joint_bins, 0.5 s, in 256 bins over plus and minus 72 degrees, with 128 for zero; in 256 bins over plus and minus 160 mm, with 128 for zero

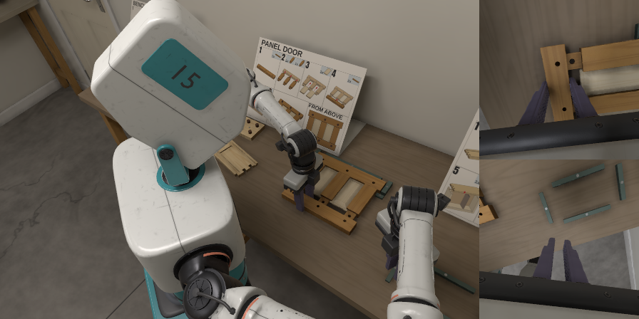R joints 114 52 -111 107 -76 84 49, 442 -250 137, 1 0 -100, 4 -100 0, 18. L joints 81 31 -93 113 -100 86 22, 381 89 15, 0 0 -100, 87 48 0, 40. Torso joints 365. Base. Camera 92 -547 994, 13 67 -73, 93 -34 -15

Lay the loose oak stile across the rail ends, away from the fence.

128 128 128 128 128 128 128 35 128 128 128 127 128 128 127 109 128 128 128 128
